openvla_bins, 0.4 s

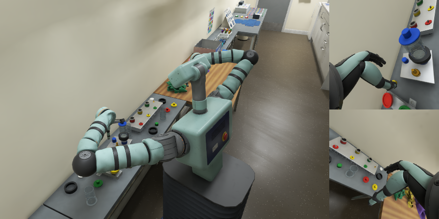R 106 -171 1495, -2 83 55, -80 -35 50, 81, tips 13 -10 103, 18 89 104, 3 90 105. L -311 128 1233, -1 83 56, 51 48 -71, 58, tips 13 -5 105, 18 -75 105, 3 -77 105. Base. Camera 1764, 2 -83 -56

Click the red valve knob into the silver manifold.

128 128 128 128 128 128 255 128 128 128 128 128 128 128 128 128 82 184 119 128 157 147 196 128 128 128 128 128 128 128 128 128 128 128 128
